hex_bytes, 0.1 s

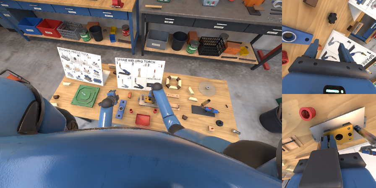R 111 861 357, 0 100 0, -94 0 33, 9. L -213 786 371, -2 77 64, -19 -63 75, 65. Base. Camera 923, 0 90 44, 100 0 0

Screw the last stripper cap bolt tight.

7FD8198017FE7FDABFFFF8008008008008008004F6800800800
